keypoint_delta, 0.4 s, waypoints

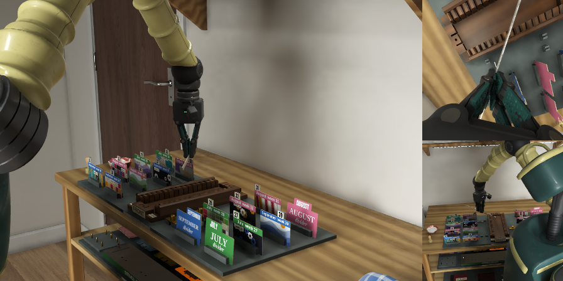R -69 421 1618, 0 100 2, -99 0 11, 3. Camera 541, 0 24 97, 100 2 0

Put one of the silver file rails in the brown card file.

R503502427496500492511499508
